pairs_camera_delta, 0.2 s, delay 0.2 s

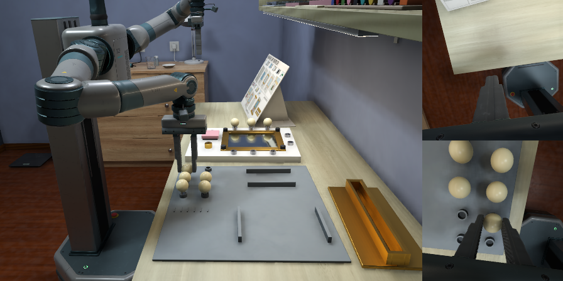R -74 84 1095, 3 93 36, -100 0 8, 34. L -59 -429 1710, 3 93 36, -5 36 -93, 0. Base. Camera 512, -3 -93 -36

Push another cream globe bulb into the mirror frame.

R: position x=+5 y=-39 z=-10 grip=-9 | L: position x=+0 y=+0 z=+0 grip=+1 | base forward=+0 left=+0 turn_left=+0.0
